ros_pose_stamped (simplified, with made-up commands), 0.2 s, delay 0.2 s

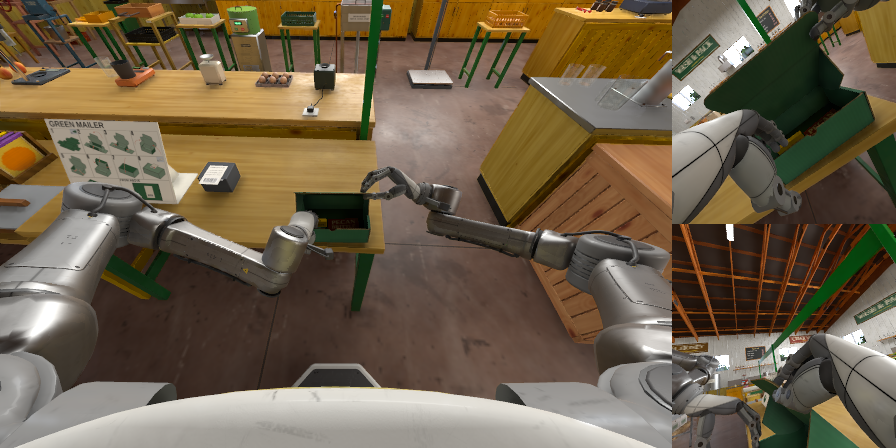R 593 -87 1022, -26 92 -28, 62 38 69, 1, tips 17 42 134, 25 59 135, 7 60 135, -12 57 131. L 523 75 901, 21 -1 -98, -98 6 -21, 69, tips 12 -8 134, 25 -93 136, 6 -93 135, -12 -94 131. Base. Head 0 52. Camera 132 -1 1463, 62 0 -79, 0 -100 0
right_pose: {position: {x: 0.5931, y: -0.0874, z: 1.0218}, orientation: {x: -0.199, y: -0.776, z: -0.519, w: 0.298}}
right_gripper: {position: 0.0010}
right_thumb: {thumb_x: 0.0171, thumb_y: 0.0421, thumb_z: 0.1344}
right_index: {index_x: 0.0253, index_y: 0.0591, index_z: 0.1354}
right_middle: {middle_x: 0.0065, middle_y: 0.0595, middle_z: 0.1349}
right_ring: {ring_x: -0.0118, ring_y: 0.0574, ring_z: 0.1308}
left_pose: {position: {x: 0.5226, y: 0.0751, z: 0.9013}, orientation: {x: -0.680, y: 0.725, z: -0.076, w: 0.074}}
left_gripper: {position: 0.0693}
left_thumb: {thumb_x: 0.0116, thumb_y: -0.0078, thumb_z: 0.1336}
left_index: {index_x: 0.0245, index_y: -0.0934, index_z: 0.1357}
left_middle: {middle_x: 0.0062, middle_y: -0.0932, middle_z: 0.1354}
left_ring: {ring_x: -0.0117, ring_y: -0.0940, ring_z: 0.1311}
base: {forward: 0.0000, left: 0.0000, turn_left: 0.000}
head: {pan: 0.001, tilt: 0.899}

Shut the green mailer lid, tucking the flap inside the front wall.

right_pose: {position: {x: 0.5929, y: -0.0874, z: 1.0219}, orientation: {x: -0.199, y: -0.777, z: -0.518, w: 0.298}}
right_gripper: {position: 0.0000}
right_thumb: {thumb_x: 0.0171, thumb_y: 0.0520, thumb_z: 0.1305}
right_index: {index_x: 0.0241, index_y: 0.0531, index_z: 0.1332}
right_middle: {middle_x: 0.0064, middle_y: 0.0581, middle_z: 0.1340}
right_ring: {ring_x: -0.0117, ring_y: 0.0559, ring_z: 0.1302}
left_pose: {position: {x: 0.5571, y: 0.0739, z: 0.8771}, orientation: {x: -0.698, y: 0.712, z: -0.053, w: 0.054}}
left_gripper: {position: 0.0692}
left_thumb: {thumb_x: 0.0115, thumb_y: -0.0081, thumb_z: 0.1335}
left_index: {index_x: 0.0245, index_y: -0.0930, index_z: 0.1357}
left_middle: {middle_x: 0.0062, middle_y: -0.0931, middle_z: 0.1353}
base: {forward: 0.0001, left: 0.0001, turn_left: -0.001}
head: {pan: 0.003, tilt: 0.899}
